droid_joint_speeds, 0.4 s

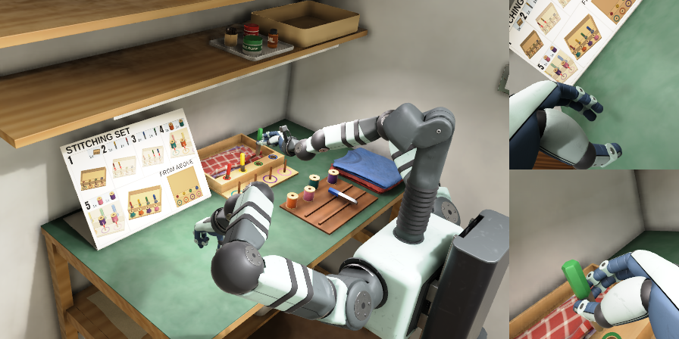R joints 128 27 25 86 17 32 53, 733 -272 134, 82 44 -35, 47 -88 0, 10, tips 13 28 105, 20 51 105, 5 51 105, -9 37 47. L joints 154 54 54 130 70 -4 -18, 438 240 130, 0 0 -100, -100 -1 0, 40, tips 12 -14 104, 20 -66 105, 6 -66 105, -8 -34 56. Torso joints 564. Base. Camera -282 959 976, 55 -66 -51, -74 -67 7

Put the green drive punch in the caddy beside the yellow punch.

[-0.08, 0.00, -0.02, 0.00, -0.02, 0.00, 0.00, 1.00, 0.000, 0.000, 0.000, 0.000, 0.000, 0.000, 0.000, 0.000, 0.000, 0.000, 0.000, 0.000, 0.00, 0.00, 0.00, 0.00, 0.00, 0.00, 0.00, 0.51, 0.000, 0.000, 0.000, 0.000, 0.000, 0.000, 0.000, 0.000, 0.000, 0.000, 0.000, 0.000, 0.000, 0.000, 0.000, 0.000]
